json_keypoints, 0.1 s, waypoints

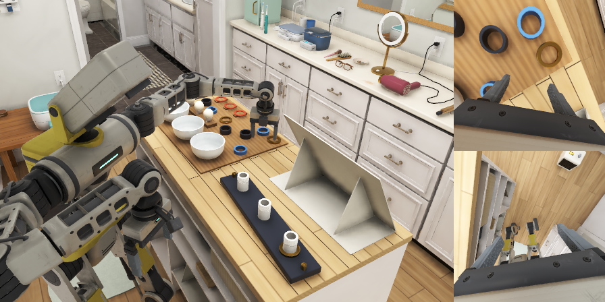R 359 -161 211, 0 0 -100, 0 -100 0, 110. L 321 648 67, -2 11 -99, 98 19 0, 78. Base. Camera 772 -632 881, -36 75 -55, 90 44 0
{"right": {"points": [359.2, -161.3, 331.0, 359.4, -96.1, 211.1, 359.3, -226.1, 210.9]}, "left": {"points": [323.7, 634.6, 186.5, 368.8, 657.5, 67.2, 272.8, 639.1, 67.4]}, "base": [0.0, 0.0, 0.000]}

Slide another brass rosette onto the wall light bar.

{"right": {"points": [359.6, -160.5, 331.2, 359.8, -95.4, 211.2, 359.6, -225.4, 211.1]}, "left": {"points": [340.4, 690.1, 173.8, 386.0, 714.6, 55.1, 289.6, 698.6, 54.9]}}
